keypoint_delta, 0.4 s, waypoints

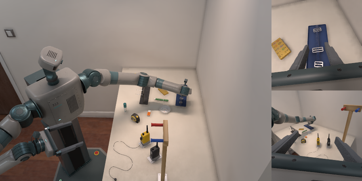R -362 976 761, 76 27 58, 55 20 -81, 128. L 345 1414 1534, 9 68 72, 99 0 -12, 54. Base. Camera 2249, -3 67 74, 100 4 0

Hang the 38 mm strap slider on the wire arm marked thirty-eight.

R500500500 L500533510501499500501499502 B500500500
